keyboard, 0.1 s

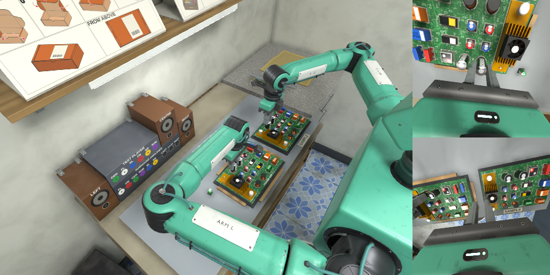R 230 699 748, 0 100 0, 62 0 78, 15. L 78 790 586, 1 100 0, -63 0 -78, 23. Base. Camera 867, -3 73 68, 100 4 0

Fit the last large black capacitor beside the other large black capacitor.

L> f3 x23
